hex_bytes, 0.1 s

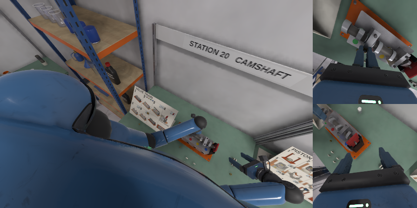R 504 730 52, -20 77 61, 95 0 31, 80. L 250 790 223, 0 100 0, 97 0 -25, 13. Base. Camera 936, 0 85 52, 100 0 0

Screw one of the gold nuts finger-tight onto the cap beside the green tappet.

80080080080080080025A800800800800800800B46800800800
